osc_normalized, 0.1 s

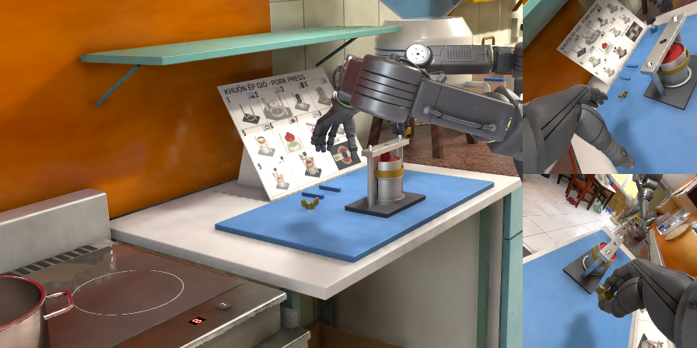R 531 -150 164, 0 5 -100, -7 100 5, 13, tips 13 25 104, 20 51 105, 5 50 105, -8 34 48, -18 34 44. L 476 205 186, 0 0 -100, -91 41 0, 81, tips 12 16 101, 17 -94 102, 3 -95 103, -11 -95 100, -24 -93 82. Base. Camera -406 1464 533, 64 -73 -24, -76 -65 -5

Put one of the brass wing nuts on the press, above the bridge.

[-0.055, 0.105, 0.077, 0.000, 0.001, 0.047, 1.00, 0.000, 0.000, 0.000, 0.000, 0.000, 0.000, 0.000, 0.000, 0.000, 0.000, 0.000, 0.000, 0.000, 0.000, 0.000, 0.001, 0.002, -0.001, 0.000, 0.000, 0.000, -1.00, 0.000, 0.000, 0.000, 0.000, 0.000, 0.000, 0.000, 0.000, 0.000, 0.000, 0.000, 0.000, 0.000, 0.000, 0.000, 0.000, 0.000, 0.000]
